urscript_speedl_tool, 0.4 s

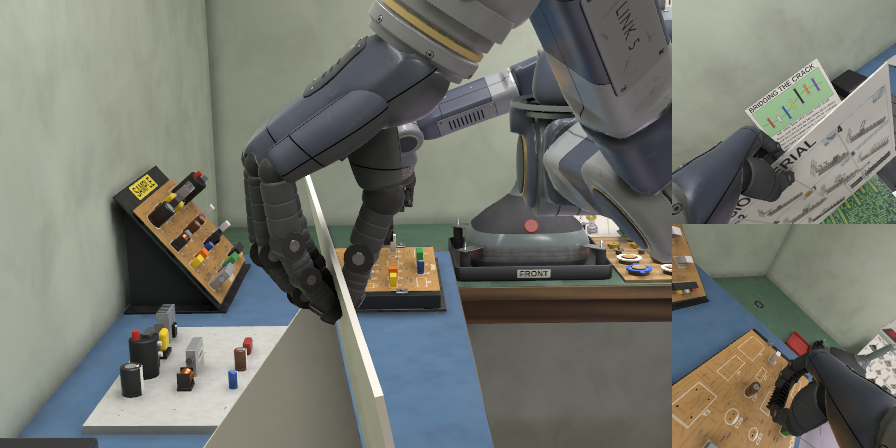R 80 424 1792, 0 100 5, -7 -6 100, 24, tips 15 27 124, 24 62 125, 5 70 126, -10 43 56, -22 42 51. L -5 154 521, 6 99 8, 100 -5 -7, 0, tips 16 -39 124, 22 -52 125, 3 -50 124, -12 -48 122, -28 -50 109. Base. Camera 531, -1 22 97, 100 3 0

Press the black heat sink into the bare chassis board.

speedl(in_tool([-0.022, 0.022, 0.077, -0.01, -0.02, 0.24]), a=5) # right
rq_move(228) # right
set_thumb([-0.003, -0.010, 0.005]) # right
set_index([0.000, 0.005, 0.004]) # right
set_middle([0.002, 0.006, 0.005]) # right
set_ring([0.000, 0.000, 0.000]) # right
set_little([0.000, 0.000, 0.000]) # right
speedl(in_tool([0.000, 0.000, 0.000, 0.00, 0.00, 0.00]), a=5) # left
rq_move(255) # left
set_thumb([-0.003, -0.002, -0.002]) # left
set_index([0.001, 0.001, -0.002]) # left
set_middle([0.000, 0.000, 0.000]) # left
set_ring([0.000, 0.000, 0.000]) # left
set_little([0.000, 0.000, 0.000]) # left
set_base([0.000, 0.000, 0.000])
